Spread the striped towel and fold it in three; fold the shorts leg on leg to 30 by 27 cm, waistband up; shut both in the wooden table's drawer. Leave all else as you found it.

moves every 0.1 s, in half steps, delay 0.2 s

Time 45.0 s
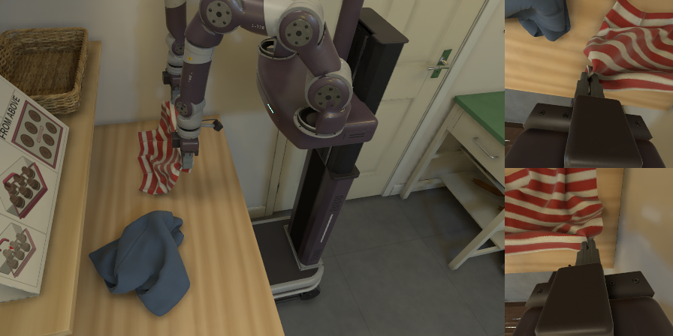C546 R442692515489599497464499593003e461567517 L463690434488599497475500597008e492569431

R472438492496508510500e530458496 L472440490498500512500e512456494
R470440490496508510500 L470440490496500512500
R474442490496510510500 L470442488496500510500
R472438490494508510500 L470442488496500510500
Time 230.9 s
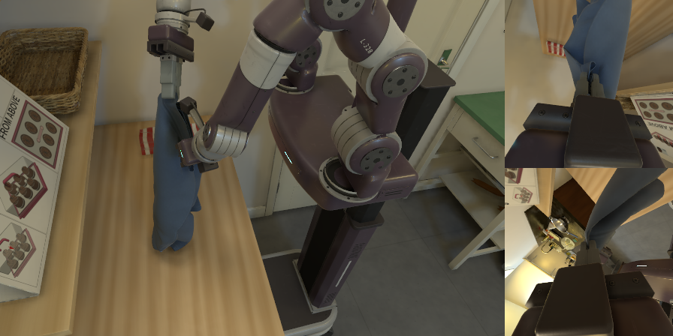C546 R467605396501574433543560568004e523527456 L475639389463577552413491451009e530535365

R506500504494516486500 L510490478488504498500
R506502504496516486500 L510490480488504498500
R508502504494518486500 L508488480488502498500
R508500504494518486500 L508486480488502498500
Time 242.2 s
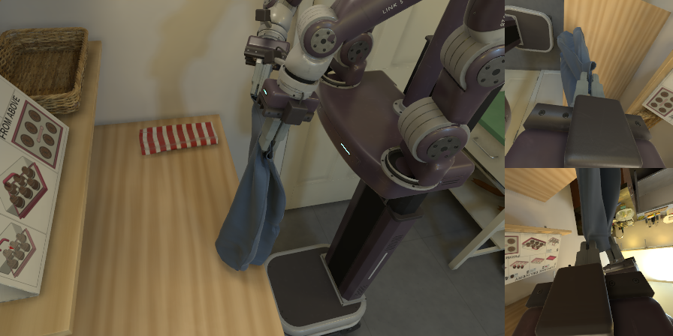C546 R511608407481554418597500477004e567525469 L516612373475597493407474476009e591522380

hold
hold
hold
hold
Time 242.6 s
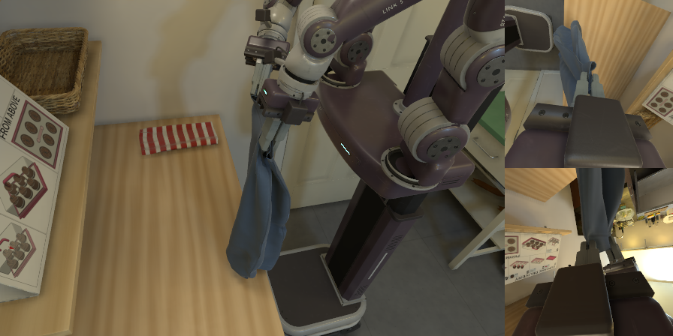C546 R511608407481554418597500477004e567525469 L516612373475597493407474476009e591522380

hold
hold
hold
hold
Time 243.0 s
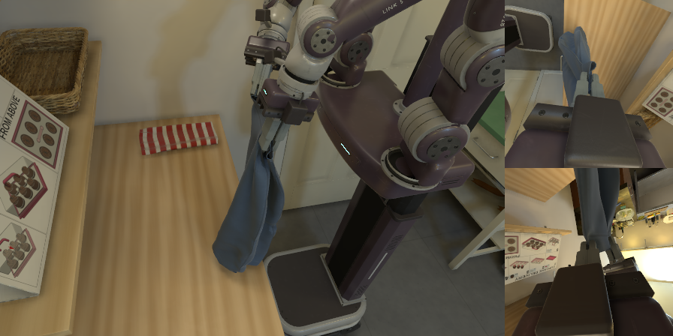C546 R511608407481554418597500477004e567525469 L516612373475597493407474476009e591522380

hold
hold
hold
hold
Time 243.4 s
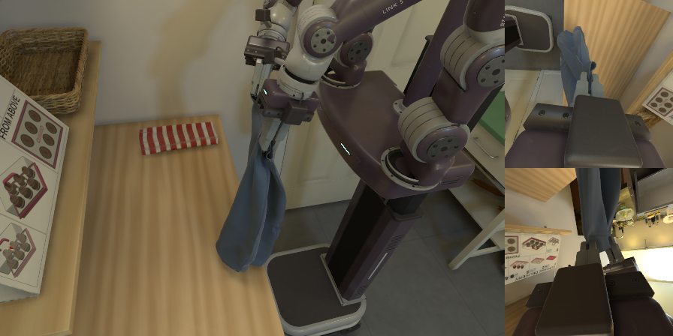C546 R511608407481554418597500477004e567525469 L516612373475597493407474476009e591522380

hold
hold
hold
R498500500 L498498500
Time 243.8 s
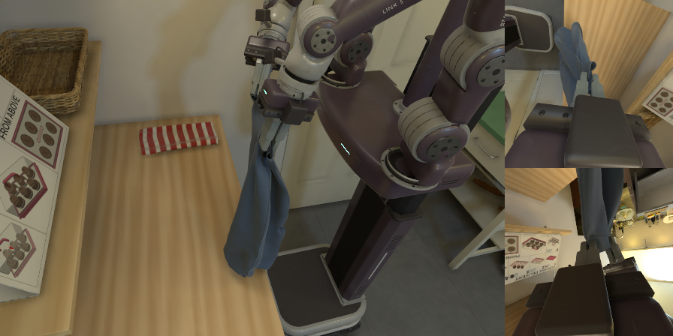C546 R511608407481554418597500477004e567525469 L516612373475597493407474476009e591522380

R494500500 L494500500
R490502500 L488502498502500502500
R484504498e480498494 L484504498
R480506496e474500490 L478506498504502502500
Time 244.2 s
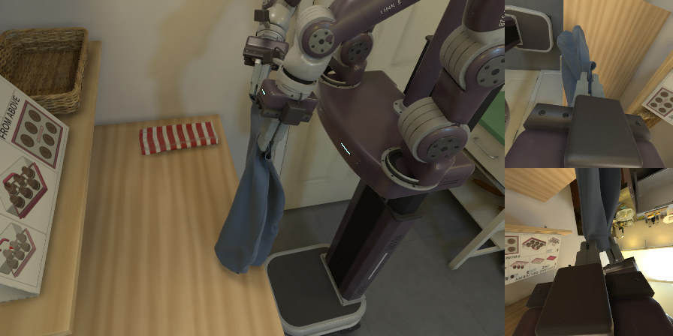C546 R510608407481554418597500477004e566525469 L515612373475597494407474476009e590523380

R476508494502502500500e474502490 L472508496504502502500
R474510494e474506490 L472510494504500502500
R474508494e472508490 L472510494504500504500
R472510494e468510490 L470512494
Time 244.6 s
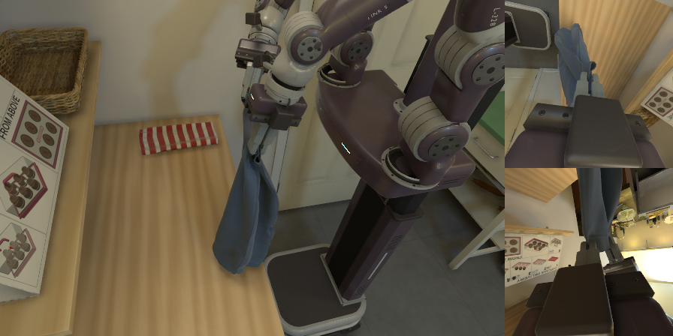C546 R506610406481554418597500477004e561526467 L510614372474596496407474476009e585523379

R470510492e466512488 L468512492500500504500
R466514492 L466514490500500504500
R464516492 L462516490
R464518492 L462518490500500504500
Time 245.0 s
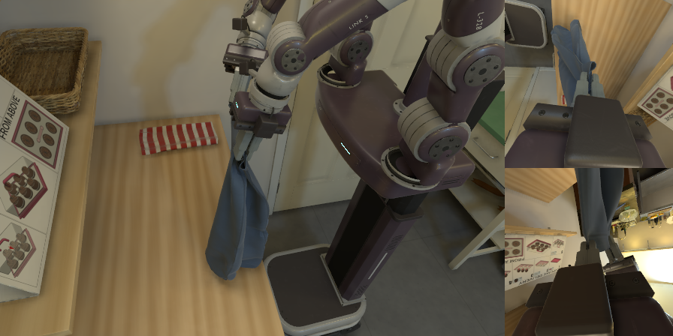C546 R499612404481555418597500477004e554528465 L503617370472596497407472476009e578525378

R464518490 L464518490
R464520490 L464520490498500506500
R464522492 L464522490
R464526492500504502500 L464526490500500506500
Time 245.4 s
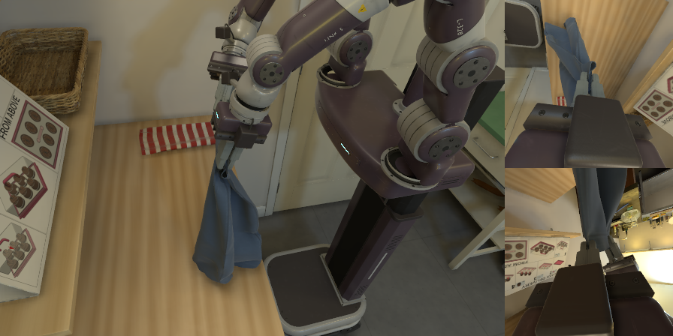C546 R491617402481555418597500477004e545531463 L494622368471596497408471476009e569528377

R464530492 L464530490500500506500
R464534490500504500500 L462532490498500506500
R464536490500504500500 L462534490498500506500
R464538492500504500500 L462538490500500506500
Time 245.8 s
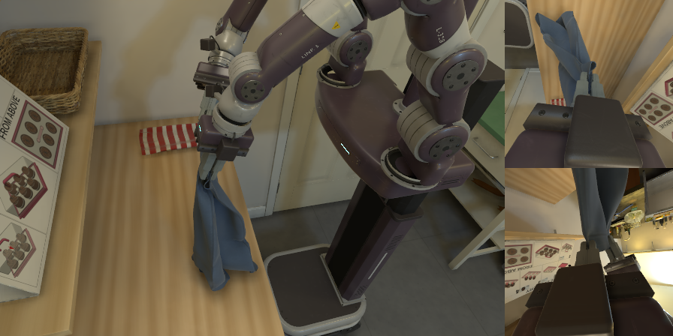C546 R482623400480555419597500476004e536536460 L486629366468595496408468476009e561532375

R464540492500504502500 L464540488500500506500
R464542492500506502500 L464540490498500506500
R464544490 L464542490498500506500
R464544492500504500500 L462542490498500508500
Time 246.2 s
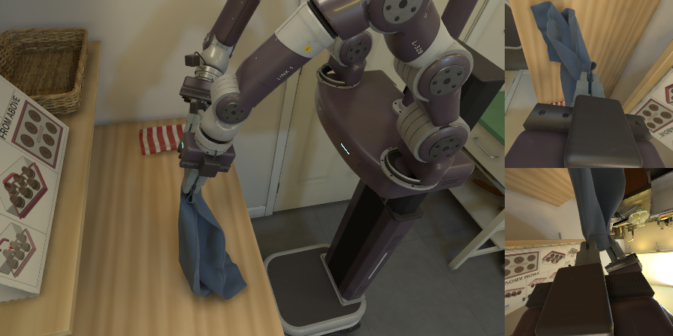C546 R474632398478555419596500474004e527543457 L477637364465594496409465476009e552538373

R466544492500504500500 L462542490
R466544492500506500500 L464542490500500506500
R466544492 L464540490500500508500
R466542492500506502500 L466538490498500508500
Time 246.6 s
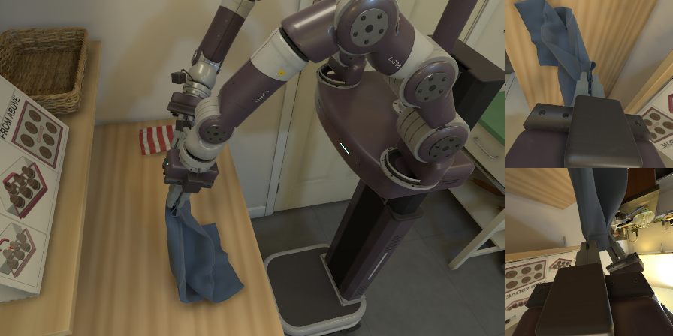C546 R466642395476555420596500472004e519552455 L468647362462592495411462476009e543546372

R464542492500506502500 L464538490498500508500
R466542492500506500500 L464540492498500508500
R466542492500506500500 L464540492498500508500
R466542492 L464540490
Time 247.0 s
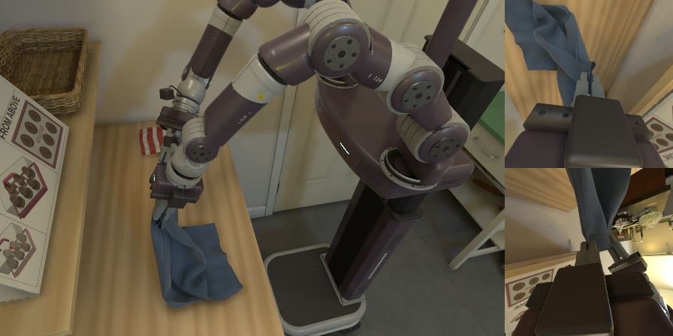C546 R458652393474554420595500469004e512562452 L460656359458590494413458476009e536555370

R466540492500506502500 L466538490500500506500
R466542492 L466538490498500508500
R466542492502506500500 L466538490498500510500
R466542494502506500500 L464540490498500508500
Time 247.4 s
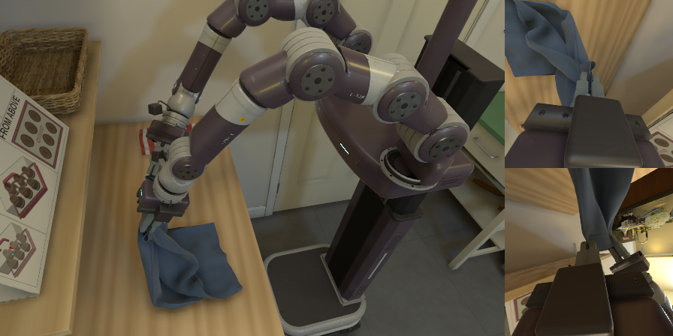C546 R451661391472554421594500466004e507572450 L452665358455589493414454477009e529565369

R468542494500506502500 L464540490498500508500
R466542492500506502500 L466540492498500508500
R466542492500506502500 L468538492500500508500
R470538494500506500500 L470534492500500506500
